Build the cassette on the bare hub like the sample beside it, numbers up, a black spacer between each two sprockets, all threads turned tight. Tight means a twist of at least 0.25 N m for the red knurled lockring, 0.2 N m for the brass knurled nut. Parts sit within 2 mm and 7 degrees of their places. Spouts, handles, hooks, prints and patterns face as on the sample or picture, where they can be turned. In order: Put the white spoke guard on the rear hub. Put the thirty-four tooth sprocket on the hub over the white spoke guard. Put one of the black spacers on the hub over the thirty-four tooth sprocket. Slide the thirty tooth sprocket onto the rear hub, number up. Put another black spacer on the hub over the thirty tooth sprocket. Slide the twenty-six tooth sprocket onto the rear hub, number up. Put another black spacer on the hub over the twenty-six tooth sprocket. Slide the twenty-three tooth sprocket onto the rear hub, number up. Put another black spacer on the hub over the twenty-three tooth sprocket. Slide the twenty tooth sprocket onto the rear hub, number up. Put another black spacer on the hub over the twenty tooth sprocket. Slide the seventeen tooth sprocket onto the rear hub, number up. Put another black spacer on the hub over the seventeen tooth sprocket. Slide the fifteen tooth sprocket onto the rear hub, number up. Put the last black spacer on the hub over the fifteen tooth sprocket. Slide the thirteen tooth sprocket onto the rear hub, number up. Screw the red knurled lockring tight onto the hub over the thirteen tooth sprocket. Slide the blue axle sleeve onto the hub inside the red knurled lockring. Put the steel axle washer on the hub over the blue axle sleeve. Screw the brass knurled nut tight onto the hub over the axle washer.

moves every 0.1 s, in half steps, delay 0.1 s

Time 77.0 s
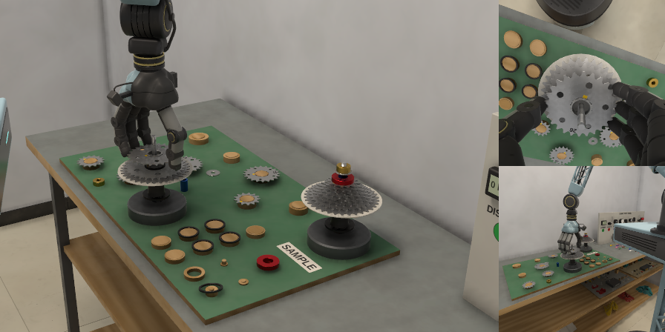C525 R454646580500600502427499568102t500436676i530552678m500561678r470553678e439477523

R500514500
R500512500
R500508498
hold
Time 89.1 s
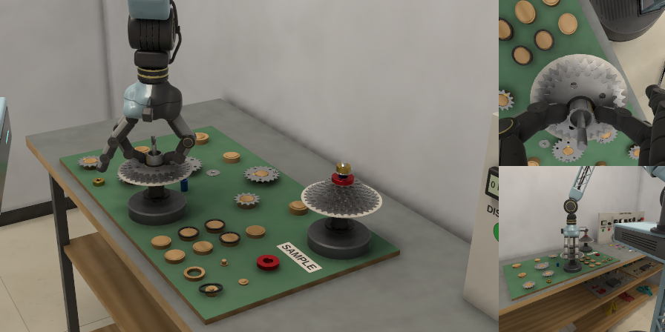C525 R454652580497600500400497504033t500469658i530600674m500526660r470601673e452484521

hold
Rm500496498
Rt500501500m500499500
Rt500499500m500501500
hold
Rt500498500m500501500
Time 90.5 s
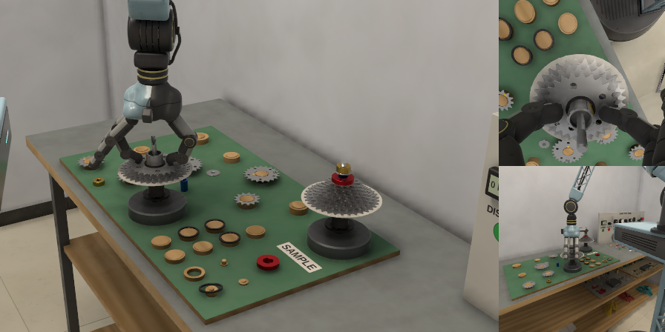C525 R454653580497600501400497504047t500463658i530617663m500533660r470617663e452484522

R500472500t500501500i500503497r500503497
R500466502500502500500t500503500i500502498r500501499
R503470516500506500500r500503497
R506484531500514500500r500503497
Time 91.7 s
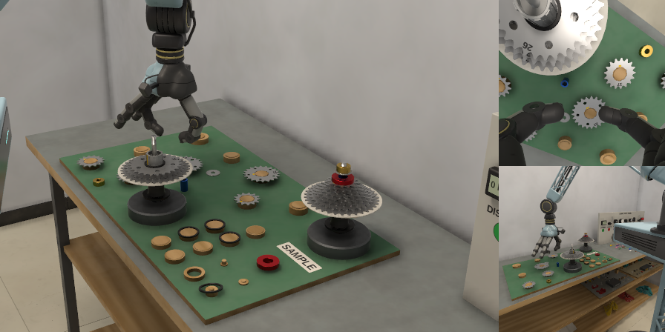C525 R460653616498600501417498556046t500464658i530624657m500533660r470625657e449496542

R512540569502530498500
R507532545502520498500
R504520522
R502512508
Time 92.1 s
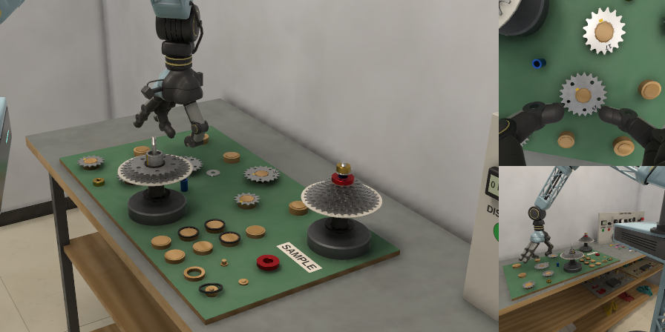C525 R463662632499600500433499575046t500464658i530624657m500533660r470625657e447509555

R500506500502500500500
hold
hold
hold
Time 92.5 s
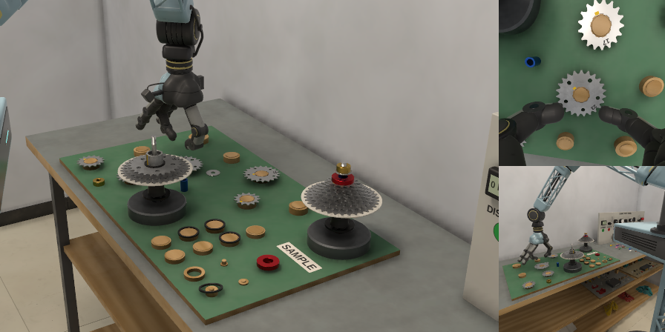C525 R463663632499600501434499575046t500464658i530624657m500533660r470625657e447509555

Rt500494507i500496504m500506506r500495504
Rt500477518i500485512m500524517r500485512
Rt500460519i500474518m500544518r500474517
Rt500455511i500472517m500547510r500472517
Rt500469502i500480510r500480510
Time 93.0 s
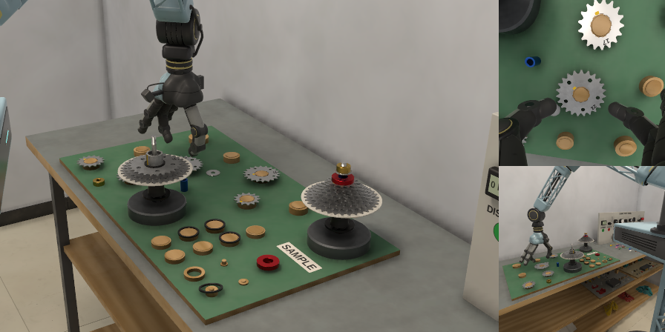C525 R463663632499600501434499575110t500435678i530605671m500568679r470605671e447509555

Rt500483498
Rt500491497m500504499
hold
Rt500499499i500498500m500499500r500498500
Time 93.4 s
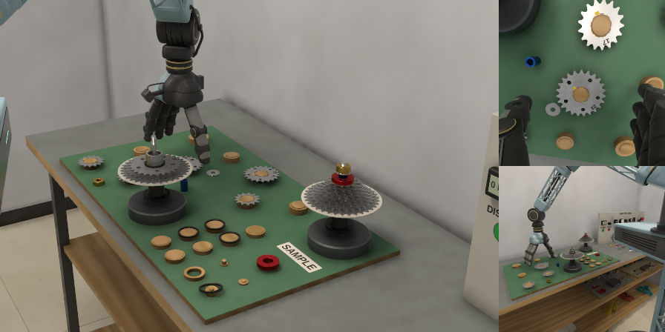C525 R463663632499600501434499575152t500411677i530591678m500590679r470591678e447509555

R500506500t500504500i500495500m500495500r500495500
R502514500t500508500i500492500m500492500r500492500
R502522500502500500500t500510500i500491500m500491500r500490500
R502524500t500510499i500490499m500490499r500490499
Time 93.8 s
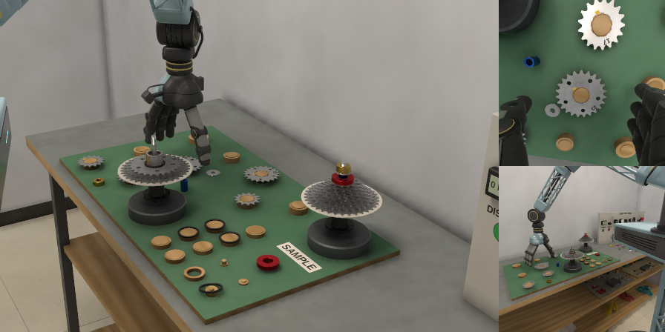C525 R463665632499600501434499575148t500413677i530585679m500584679r470585678e447510556

R500528498t500508499i500490499m500490499r500490499
R500530498t500507500i500490500m500490500r500490500
R500528500t500506500i500490500m500490500r500494500
R500520500t500506500i500494500m500495500r500494500
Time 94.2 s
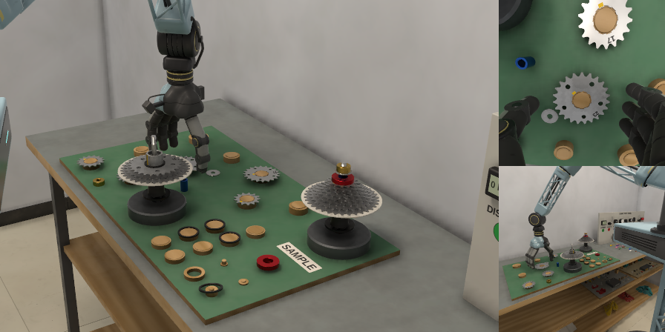C525 R463671632499600502434498575124t500424676i530572678m500571678r470572678e448514558

R500516498t500507499i500495500m500496500r500494500
R500514498t500501500i500498500m500499500r500498500
R500510500t500506501i500493501m500493500r500494501
R500506500t500499500i500499500m500498500r500498500
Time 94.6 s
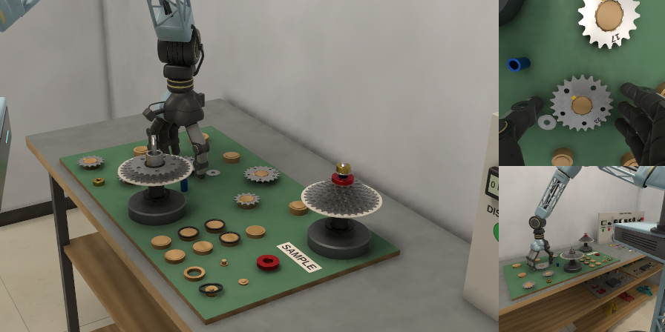C525 R463675632499600502434498575112t500431676i530565678m500565678r470565678e449516559

Rt500503499r500499500
Rt500504500i500499500m500499500r500498500
Rt500513500i500494500m500494500r500494500
Rt500501500i500501500m500501500r500501500
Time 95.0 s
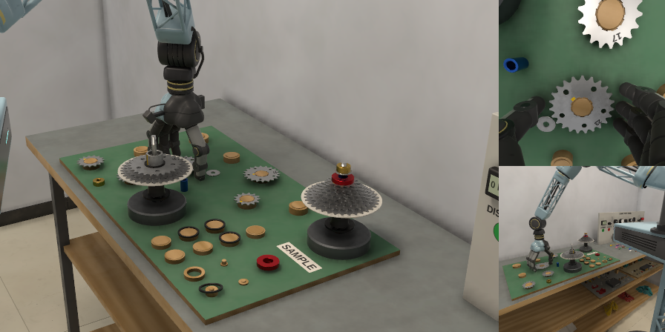C525 R463675632499600502434498575106t500433676i530563678m500563678r470563678e449517560

hold
R500500500
R500502500t500500499i500498500m500498500r500498500
Rt500504500i500495500m500496500r500495500
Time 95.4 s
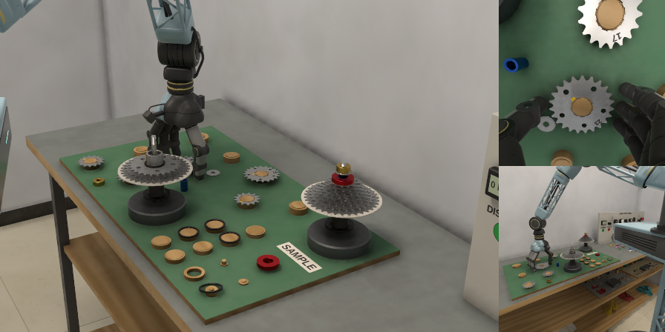C525 R463675632499600502434498575105t500435676i530563678m500563678r470563678e449517560

Rt500505500m500496500
Rt500504500i500495500m500495500r500495500
Ri500495500m500495500r500495500
Rt500502500i500495500m500495500r500495500
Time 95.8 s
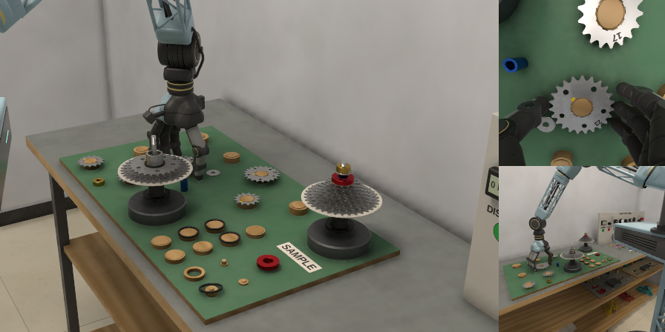C525 R463676632499600502434498575095t500439676i530557678m500558678r470557678e449517560

Rt500503500i500495500m500495500r500495500
Rt500504500i500495500m500495500r500495500
Rt500499500i500495500m500501500r500495500
Ri500495500m500501500r500495500
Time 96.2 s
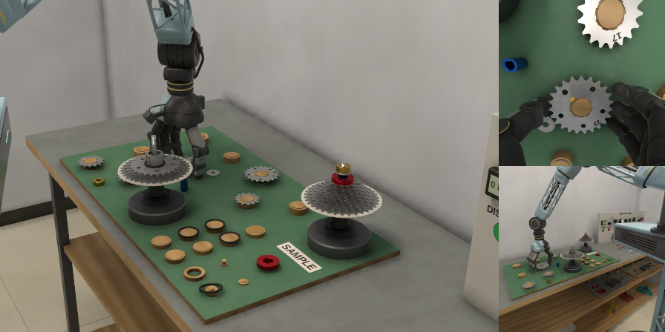C525 R463676632499600502434498575091t500440676i530552678m500555678r470552678e449517560

Ri500495500r500495500
Ri500495500r500495500
Ri500495500r500495500
Ri500495500r500499500
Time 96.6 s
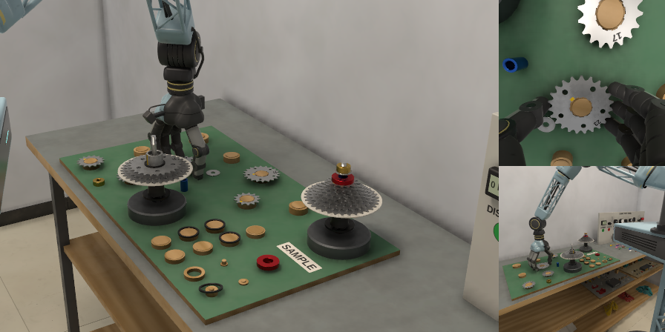C525 R463676632499600502434498575093t500439676i530546678m500556678r470547678e449517560

Rt500504500i500499500m500499500r500499500
Rt500506500i500499500m500498500r500499500
Rr500498500
Ri500497500m500498500r500497500
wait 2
R500494498i500497499
R500488498
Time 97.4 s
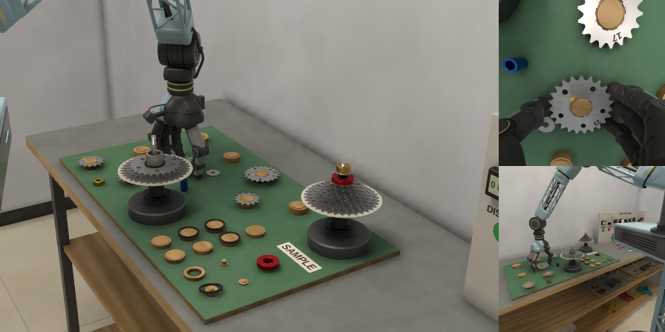C525 R463676632499600502434498575091t500441676i530545678m500555678r470546678e449517560

R500480500
R500472500
R500452498
R499428494500502498500
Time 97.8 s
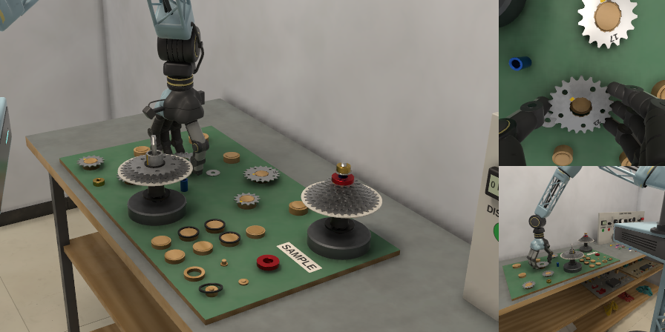C525 R463671632499600502434498575091t500441676i530545678m500555678r470546678e448513557

R498404482500510498500
R493396467500518500500
R491396443500530502500
R488400421498540502500
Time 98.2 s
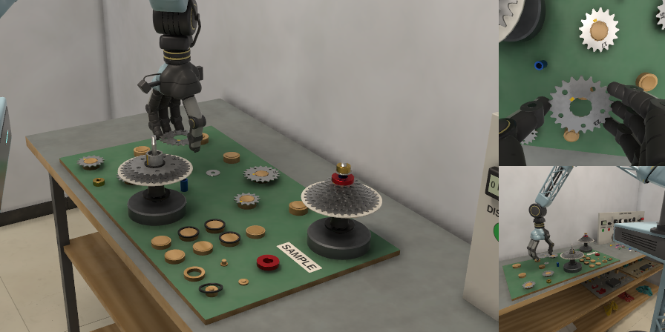C525 R462654629500600502439498579091t500441676i530545678m500555678r470546678e444501550

R485408403498550502500
R482418391498556500500
R480436382498562500500
R479456378498564502500
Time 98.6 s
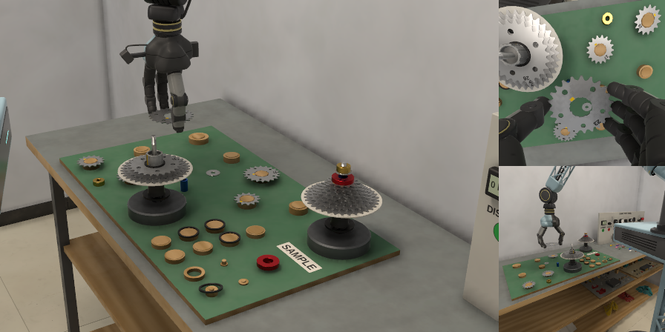C525 R459635610500600503469497595091t500441676i530545678m500555678r470546678e434481534

R479482386498560502500
R484504401498552502500
R487524427496538501500
R492540453496524501500
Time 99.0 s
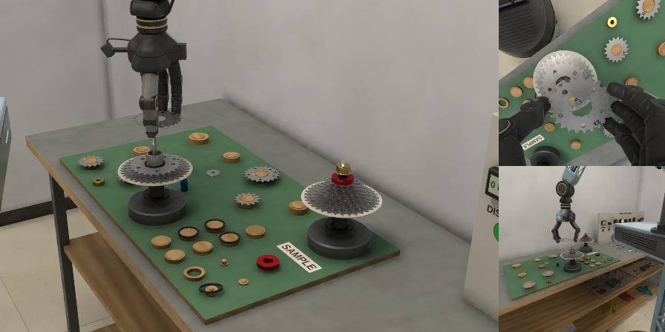C525 R455630587501600503511496599091t500441676i530545678m500555678r470546678e425469522

R495550476498512500500
R498552490
R500542498
R500528500
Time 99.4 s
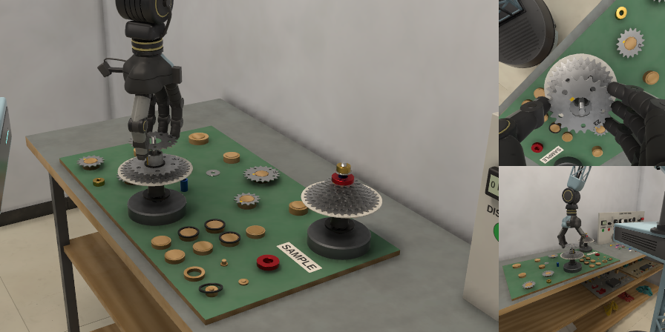C525 R454640580501600502523498597091t500441676i530545678m500555678r470546678e427472526

R500514500
R500504500
hold
hold
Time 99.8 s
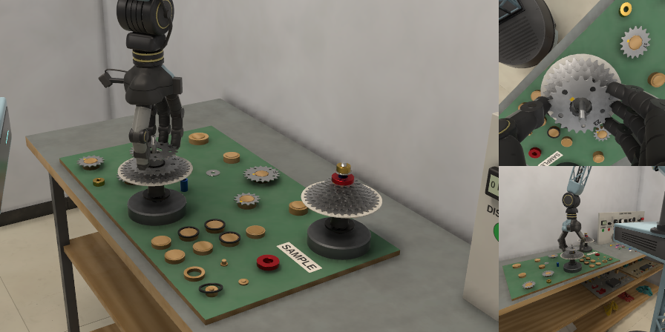C525 R454644580501600502523498597091t500441676i530545678m500555678r470546678e428474529

R498502500498500490500
R496504501496500482500e449498531
R493504504496500478500
R498504502
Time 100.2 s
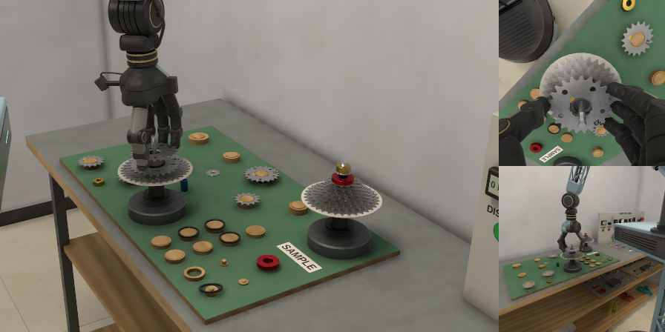C525 R453645580508600501522498597091t500441676i530545678m500555678r470546678e423474532

R500504502499500494500e484502511
hold
R502500498
R502500498
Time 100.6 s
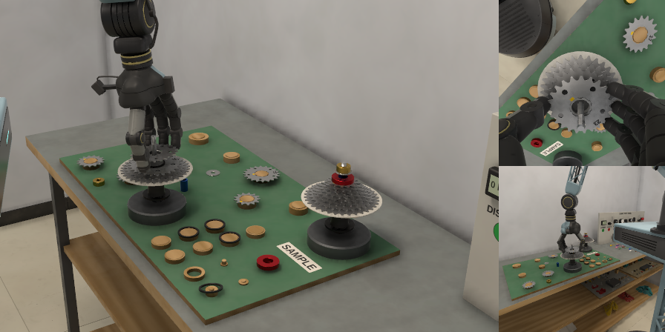C525 R454645581513599500523497597091t500441676i530545678m500555678r470546678e418474535

R504500499500500502500
R504502499501500506500
R502502500502500510500
R502502500504500511500
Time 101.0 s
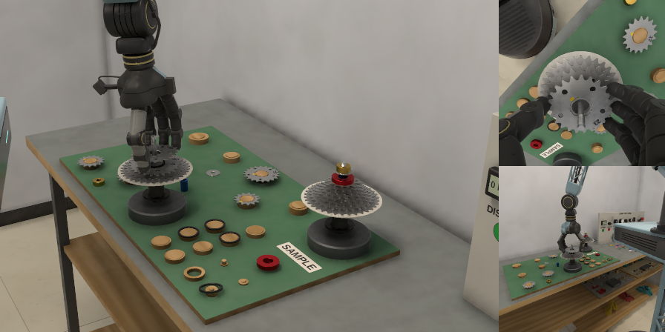C525 R454646581509600500523498597091t500441676i530545678m500555678r470546678e422475533

R502500500504500511500
R500500500502500510500
hold
R500502500
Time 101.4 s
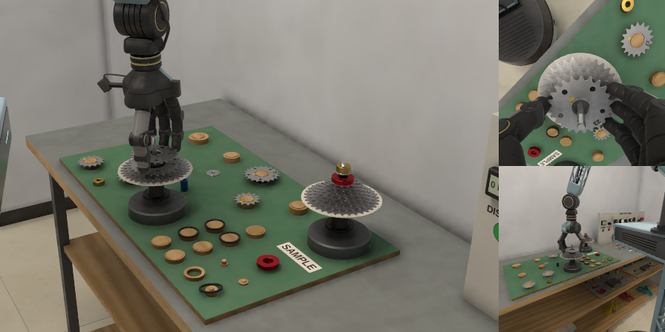C525 R454646581503600502523498597091t500441676i530545678m500555678r470546678e429475530

hold
hold
hold
R500504500
R500508500
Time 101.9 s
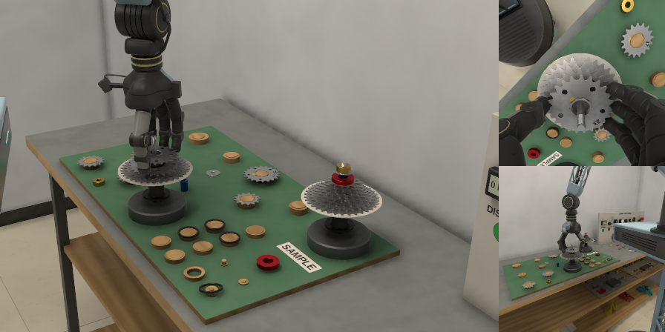C525 R454646581503600502523498597091t500441676i530545678m500555678r470546678e429475530

hold
hold
hold
Rt500502501i500501501m500500501r500501500
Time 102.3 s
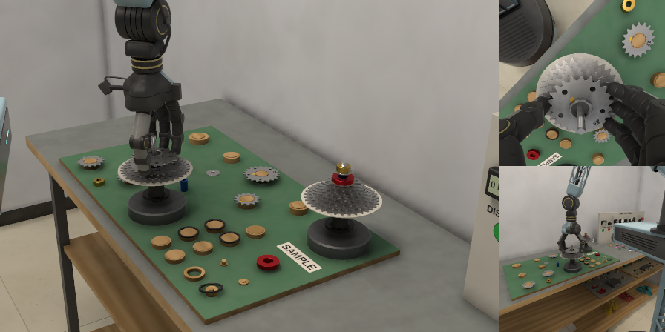C525 R454647581503600502523498597091t500441676i530545678m500555678r470546678e430476531

Rt500493503i500518503m500508502r500517503
Rt500480503i500552496m500522502r500552495
R500500500t500471500i500559489m500526500r500569482
Ri500555478m500525498r500550482
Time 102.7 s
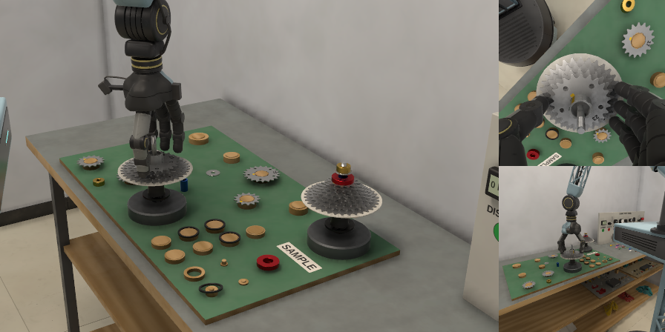C525 R454647581503600502523498597108t500433678i530567681m500565681r470567681e430476531

Ri500527485m500516497r500527485
Rt500494499i500515489r500513490
Ri500508493
Rt500496499m500501500
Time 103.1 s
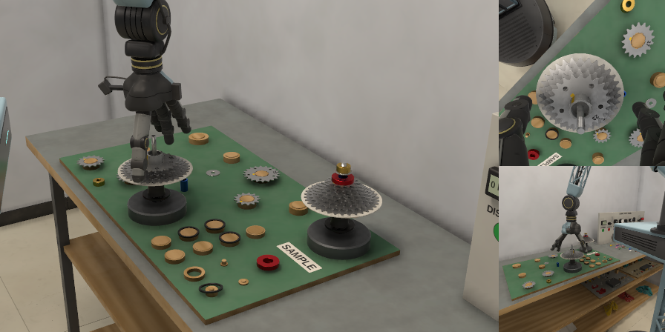C525 R454647581503600502523498597152t500410677i530620661m500590678r470622659e430476531

R500496498t500501499m500496500
R502488498500502500500t500506499m500492500
R505478495500512500500t500509499m500490500
R513468491500528500500t500510499m500490500
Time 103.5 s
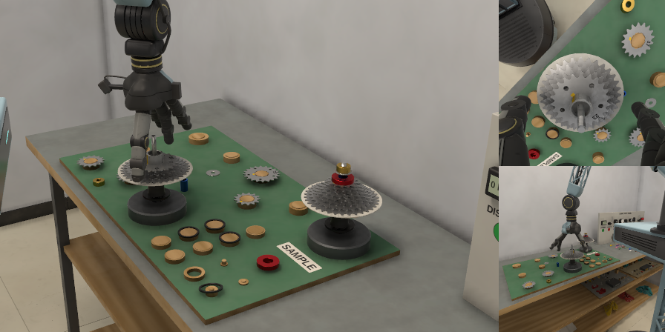C525 R454646580503600502523498597151t500412677i530624657m500586678r470624657e429475530

R521470484500546502500t500509500m500490500
R532478477500566502500t500508500m500490500
R541490469498580500500t500507500m500490500
R542498467498590500500t500506500m500489500
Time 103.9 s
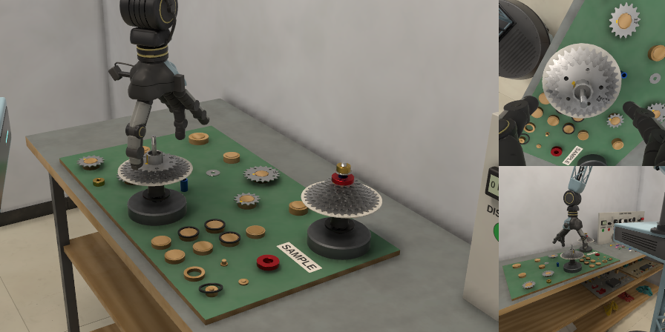C525 R460640576503600501559498581124t500424676i530624657m500571678r470624657e426472527

R544500467500594500500t500507500m500489500
R546500466500596500500t500507500m500489500
R546500464500596500500t500508499m500489500
R544500465500596500500t500508499m500489500
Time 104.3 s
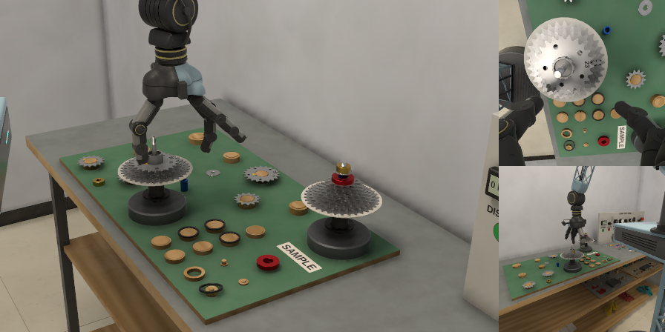C525 R468640570502600500594498533105t500431677i530624657m500559678r470624657e425472528

R544500465500596500500t500509500m500488497
R546500466500594500500t500509500m500488491
R546508466500594500500t500509500m500489487
R546520464500596500500t500509500m500490486
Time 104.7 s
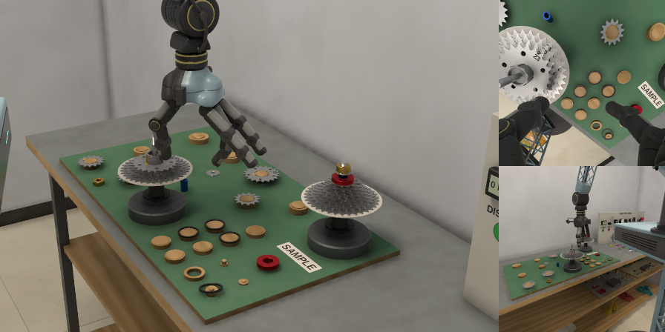C525 R477640563500600499593499463080t500440676i530624657m500544675r470624657e425474531

R544536465500596498500t500509499m500496492
R544552467500594498500t500510495m500497495
R542566467500588498500t500511490
R538576468500580498500t500511486
